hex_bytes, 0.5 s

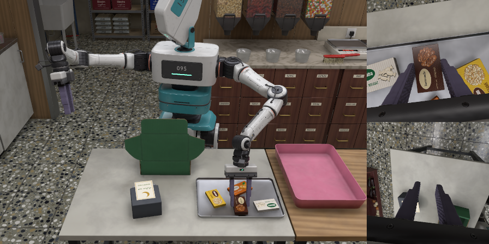R -474 708 1316, 13 95 -27, 4 27 96, 32. L 246 1044 1124, 1 93 -38, -100 0 -2, 55. Base. Camera 1072, 0 50 87, 100 -1 0

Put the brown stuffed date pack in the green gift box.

800800800800800800BF38E37FB5C880080080095F800800800
